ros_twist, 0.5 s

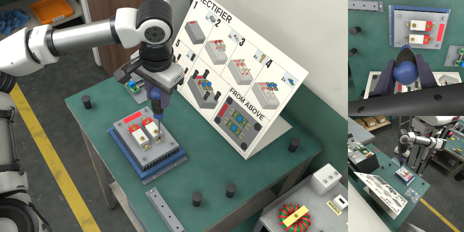R 600 232 244, -1 1 -100, -48 88 1, 33. Base. Camera 429 -288 906, 23 55 -80, 93 -38 0

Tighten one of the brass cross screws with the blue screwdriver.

twist: {linear: {x: 0.003, y: 0.001, z: 0.000}, angular: {x: 0.02, y: -0.02, z: 2.18}}
gripper: {position: 0.024}
cmd_vel: {linear: {x: 0.000, y: 0.000}, angular: {z: 0.000}}
